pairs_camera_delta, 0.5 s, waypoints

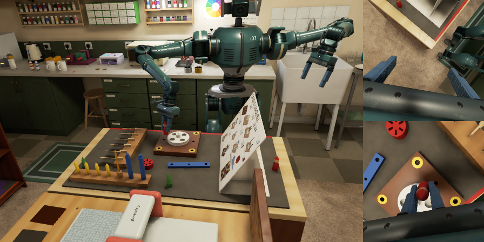R -79 39 1265, -14 95 28, -74 -29 61, 23. L 598 -186 1164, -26 89 38, -26 -44 86, 110. Base. Camera 734, -5 -88 -47

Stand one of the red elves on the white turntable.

R: position x=+31 y=+22 z=+4 rotation rx=+0.0 ry=-1.4 rz=-1.5 grip=-23 | L: position x=+0 y=-1 z=+0
